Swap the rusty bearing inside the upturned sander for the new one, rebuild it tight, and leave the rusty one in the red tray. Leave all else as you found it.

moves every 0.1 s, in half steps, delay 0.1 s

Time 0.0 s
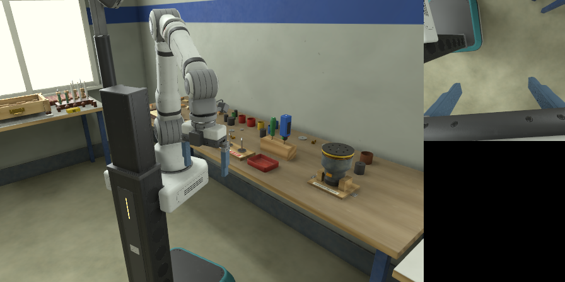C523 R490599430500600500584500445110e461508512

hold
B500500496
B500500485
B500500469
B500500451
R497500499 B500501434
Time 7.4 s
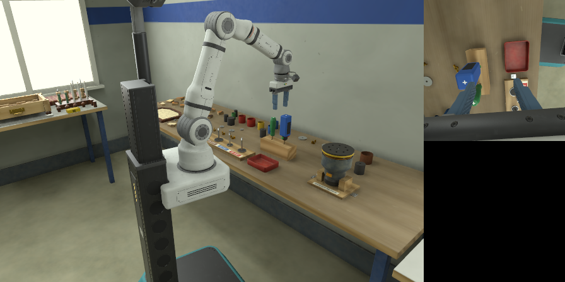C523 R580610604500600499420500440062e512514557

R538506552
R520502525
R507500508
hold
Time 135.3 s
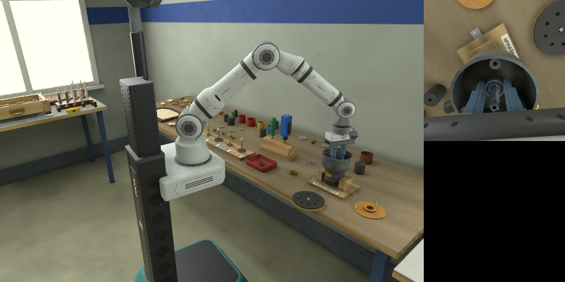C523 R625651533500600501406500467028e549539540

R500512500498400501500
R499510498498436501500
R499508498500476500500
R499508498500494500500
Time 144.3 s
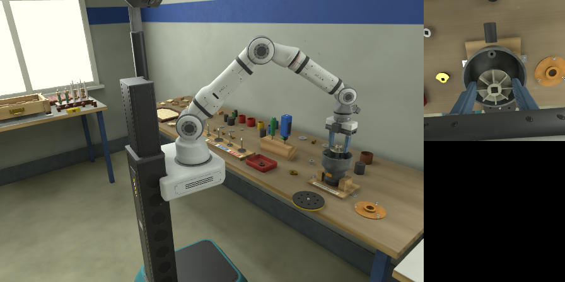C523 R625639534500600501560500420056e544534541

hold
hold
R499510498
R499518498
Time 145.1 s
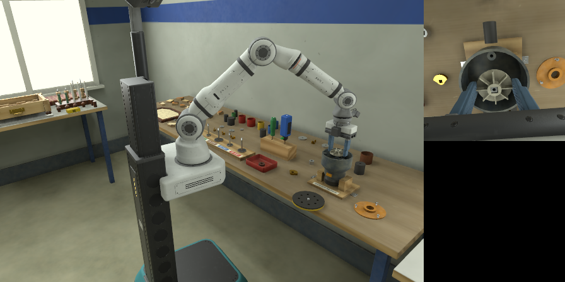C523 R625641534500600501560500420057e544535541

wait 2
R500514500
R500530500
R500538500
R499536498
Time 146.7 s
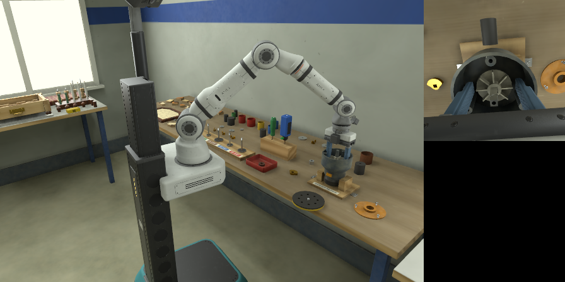C523 R625649534500600501560500420068e547538540

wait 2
R499478498
R497452499
R496424501
R492412507500494500478
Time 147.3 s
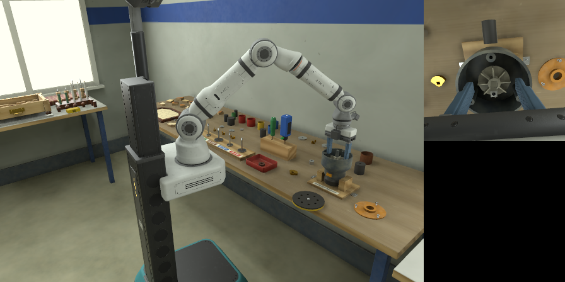C523 R624640534500600501560500420068e544534541

R472432523498478501500
R449464542498462501500
R428494560500444500500
R418512568500432500500
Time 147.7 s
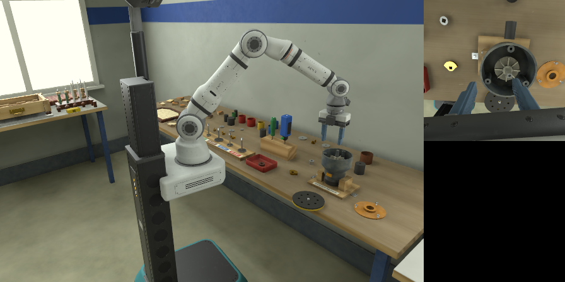C523 R615631542501600500579499439049e534525545

R421532564501428502500
R432550554501426502500
R446564545500426500500
R452572538500426500500
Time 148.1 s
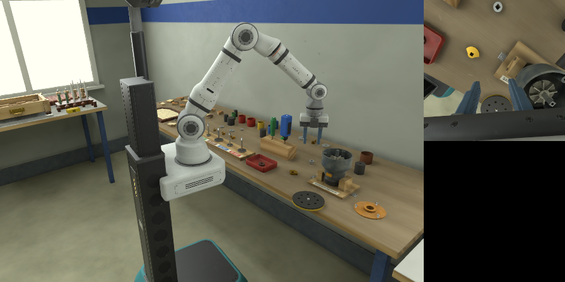C523 R600641555500600500599500490046e528521550

R457578534500426500500
R462582531500426500500
R466582529500430500500
R469580526500438500500
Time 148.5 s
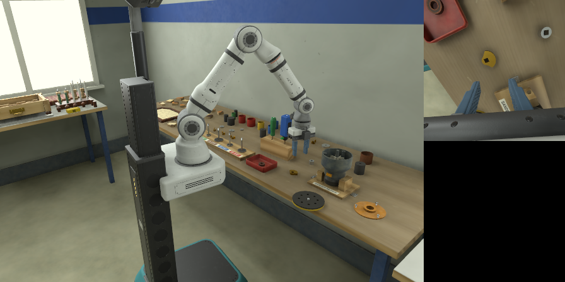C523 R591658562500600500590500543046e534526554

R481568517500460500500
R492554507500480500500
R496530501
hold
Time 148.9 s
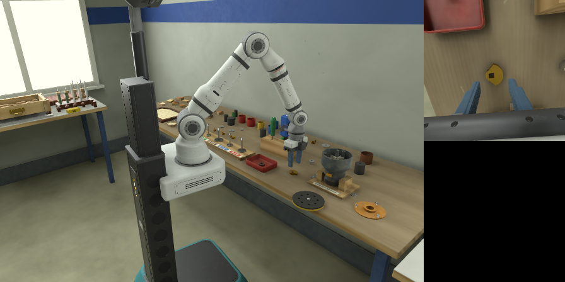C523 R588670564500600500580500560046e540531557

hold
hold
R501520502
R499540504
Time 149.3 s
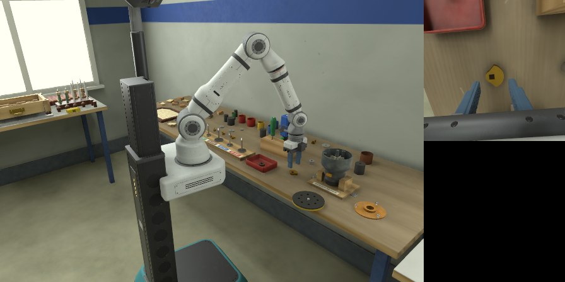C523 R588671564500600500580500560046e541532557

R499550503
R500546500
R500528500
hold
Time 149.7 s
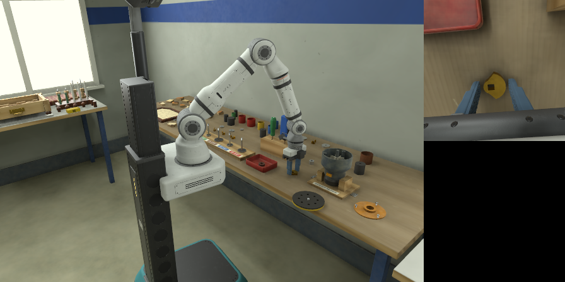C523 R588680564500600500580500560046e547538558

hold
R500500500500500500460
R500500500500500500460
R500500500500500500460
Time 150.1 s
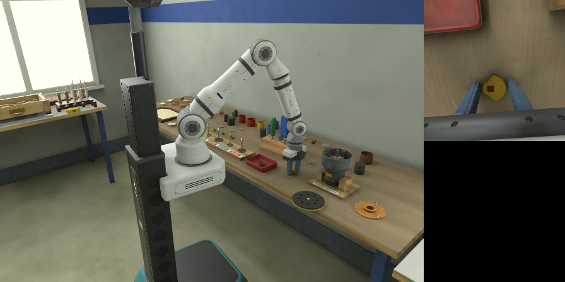C523 R588680564500600500580500560036e547538558

R500498500500502500464
hold
hold
hold
R500480500
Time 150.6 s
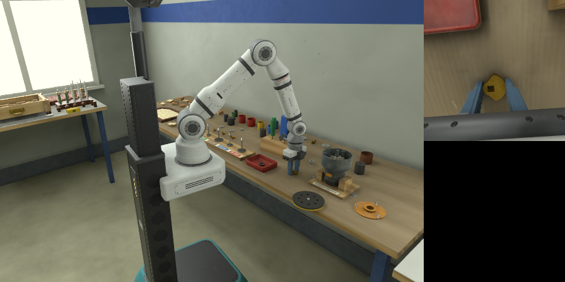C523 R588680565500600500581500559035e547538558

R500460500
R497448499
R497452499
R500470500
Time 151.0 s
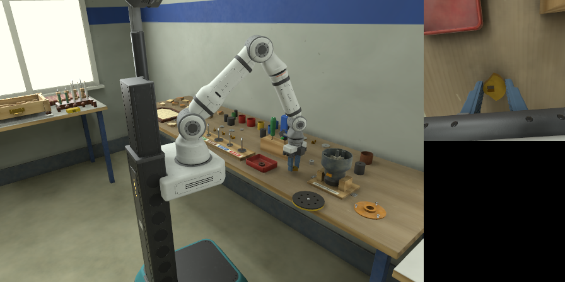C523 R588672564500600500581500559035e541532557

hold
hold
hold
R506482494
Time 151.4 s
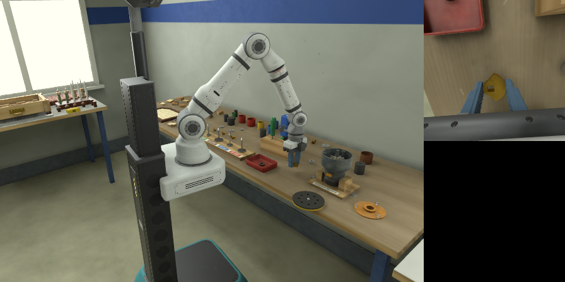C523 R588670564500600500581500559035e540531557

R515462488
R526434478
R536414470500498500500
R545400465
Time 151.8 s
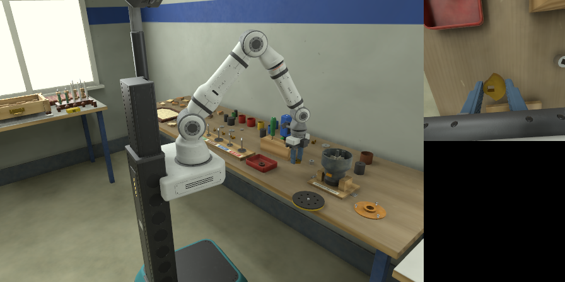C523 R593659561500600500581500559035e534526553

R550398461
R560406453
R570420445
R580444438
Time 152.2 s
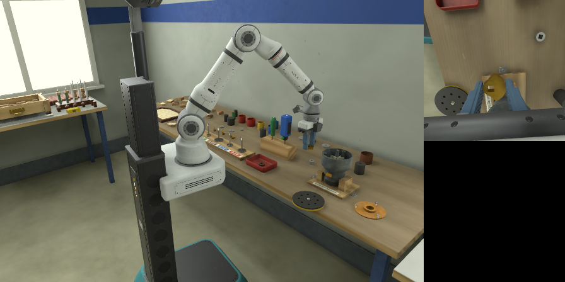C523 R604639552500600500580500560035e531523548

R587466433
R582484437
R568496448
R542512468
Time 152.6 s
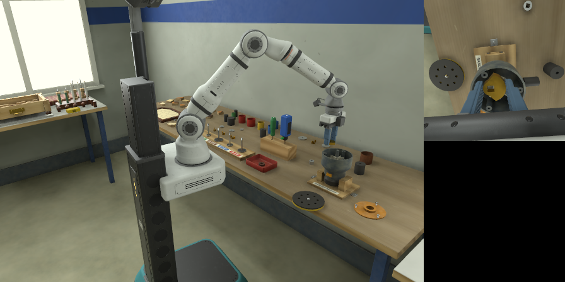C523 R622632538499600500580500560035e541531542

R520524484
R507518495
hold
hold
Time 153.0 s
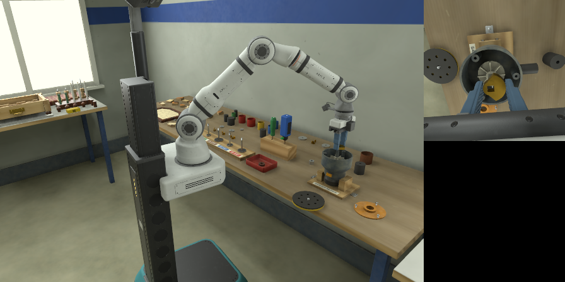C523 R626636535500600500580500560035e544534541

hold
hold
R498510501499500498500
R498520501
R498516501
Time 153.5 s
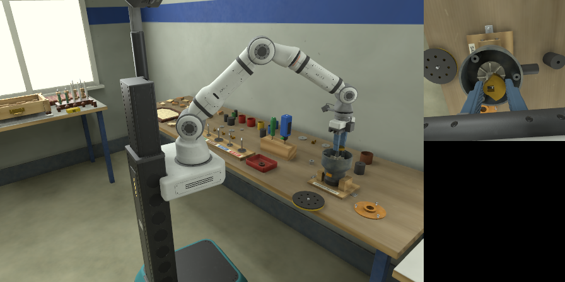C523 R626638535501600500580500560035e544534541

hold
hold
hold
R500508500
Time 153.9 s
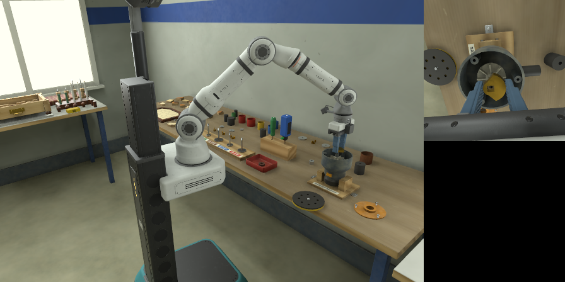C523 R626639535501600500580500560035e544534541

R500516500
R500514500
hold
hold
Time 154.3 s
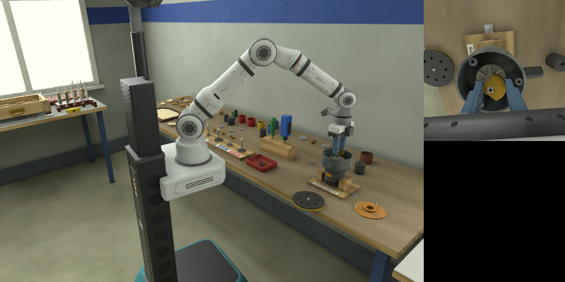C523 R626641535501600500580500560035e545535541

hold
R500508500
R500516500
R500520500
R500518500
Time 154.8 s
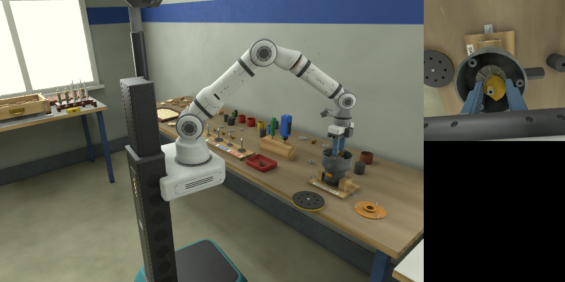C523 R626644535501600500580500560035e546536541

R500510500
hold
hold
R500502500500500500510
R500502500500500500509
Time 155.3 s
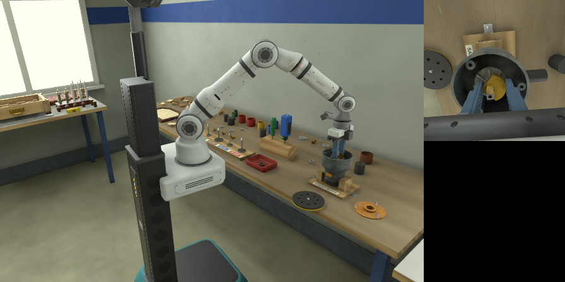C523 R626646535501600500580500560035e547537541

hold
hold
hold
hold
hold
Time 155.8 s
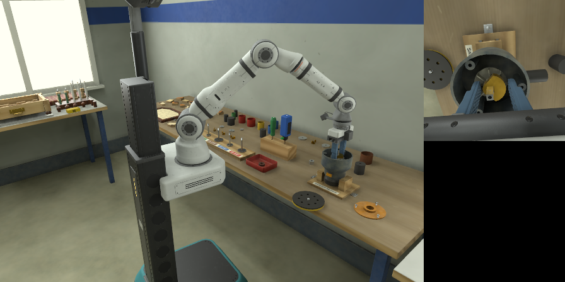C523 R626646535501600500580500560044e547537541

hold
R499478498
R498454501
R498432505
R495428517500500500493
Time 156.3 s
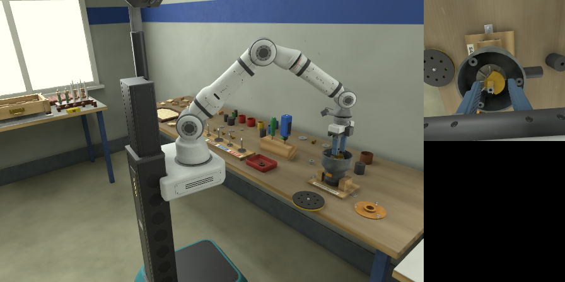C523 R626637536501600500580500560044e543533542

R493448545
R487480577
R483514602
R480536611
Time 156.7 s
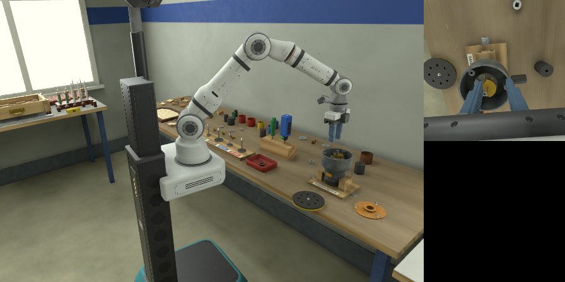C523 R623632550501600499580500560037e540530548

R479560607501498502500
R483578600
R485590590
R486592586
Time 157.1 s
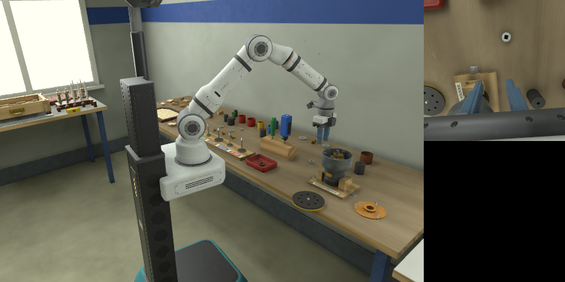C523 R620648572500600499580500560037e544535559

R486594579
R488590568
R492574543
R496552518502500499500
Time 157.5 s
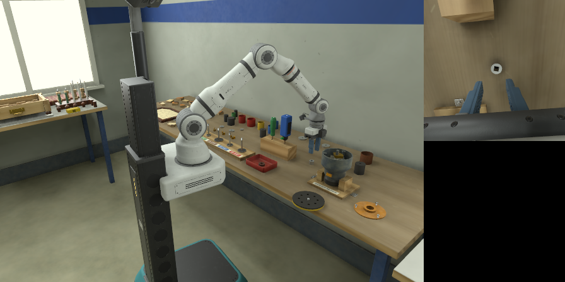C523 R617666586500600499580501560037e550545568

R499526503
R500508500
hold
hold
hold
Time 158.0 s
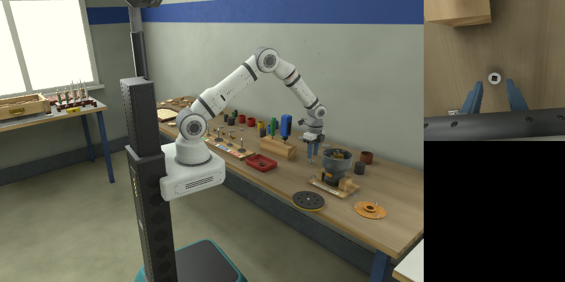C523 R617670587500600500580500561037e552546569

hold
R498520501
R499540503
R501550504
R501544502
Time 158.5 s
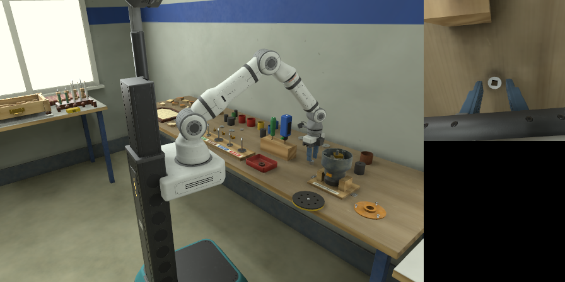C523 R617677587500600500580500560037e554551570

R500526500
R500508500
hold
R497500499500500500463
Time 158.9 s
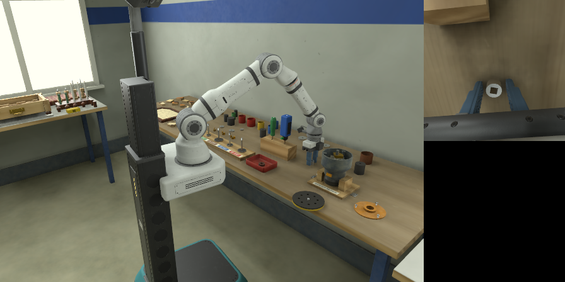C523 R617680587500600500580500561037e556553570

R500500500
hold
hold
hold
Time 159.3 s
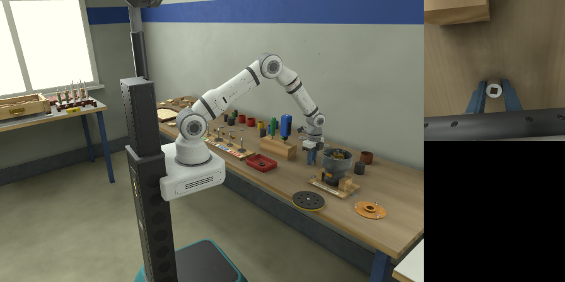C523 R617680587500600500580500561023e556553570

hold
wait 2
R500478500
R499458498
R497448499
